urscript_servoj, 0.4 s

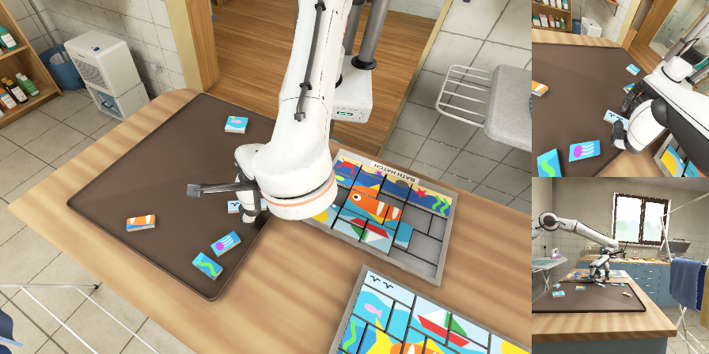R joints 0 46 64 -66 130 120, 633 -104 24, 5 -17 -98, -95 -30 1, 12, tips 24 43 155, 24 91 157, 9 62 105, -14 57 94, -30 55 84. Torso joints 414. Base. Camera 951 10 526, -61 -13 -78, -20 98 0
servoj([0.0002, 0.8003, 1.1244, -1.1533, 2.2666, 2.0957])
rq_move(232)
set_thumb([0.024, 0.043, 0.155])
set_index([0.024, 0.091, 0.157])
set_middle([0.009, 0.062, 0.105])
set_ring([-0.014, 0.057, 0.094])
set_little([-0.030, 0.055, 0.084])
set_torso([0.414])
set_base([0.000, 0.000, 0.0000])

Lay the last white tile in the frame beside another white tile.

servoj([-0.0017, 0.7994, 1.1289, -1.1489, 2.2618, 2.1017])
rq_move(233)
set_ring([-0.014, 0.057, 0.093])
set_base([0.000, 0.000, 0.0001])
